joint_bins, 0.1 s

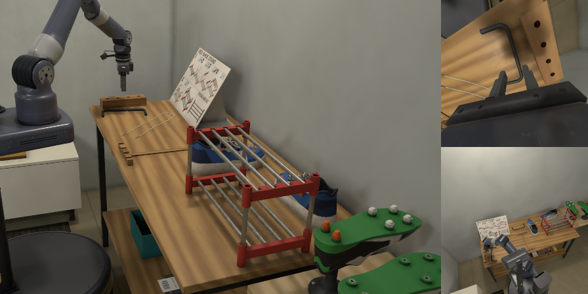R joints -27 48 77 0 55 -131, 514 233 117, -1 0 -100, 38 93 0, 36. Torso joints 517. Base. Camera -427 -1734 765, 56 73 -39, 80 -59 5

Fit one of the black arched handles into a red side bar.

128 135 128 128 121 128 83 128 128 128 128
